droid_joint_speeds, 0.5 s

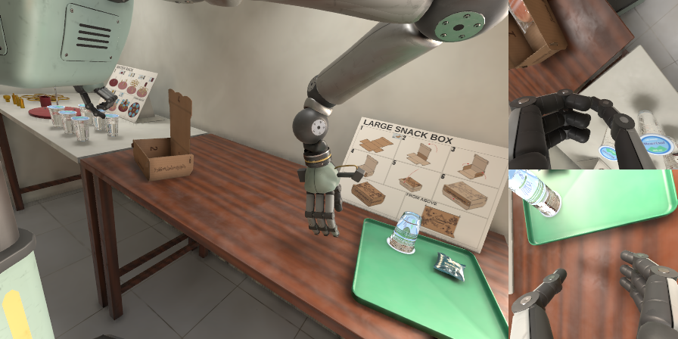R joints 92 95 -125 123 -71 -41 -39, 276 -557 73, 4 -42 -91, -92 33 -19, 82, tips 0 -50 145, 23 49 147, 0 49 147, -23 49 147. L joints 100 60 -117 105 -53 5 62, 540 283 145, 16 -26 -95, -28 91 -30, 0, tips 0 0 145, 23 -11 108, 0 -11 108, -23 -11 108. Torso joints 800. Base. Camera -305 -440 400, 91 14 -38, 20 -97 13

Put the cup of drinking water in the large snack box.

[-0.14, 0.09, 0.07, -0.20, 0.32, -0.45, -0.90, 0.34, 0.000, 0.000, 0.000, 0.000, 0.000, 0.000, 0.000, 0.000, 0.000, 0.000, 0.000, 0.000, 0.00, 0.00, 0.00, 0.00, 0.00, 0.00, 0.00, 1.00, 0.000, 0.000, 0.000, 0.000, 0.000, 0.000, 0.000, 0.000, 0.000, 0.000, 0.000, 0.000, 0.000, 0.000, 0.000, 0.000]
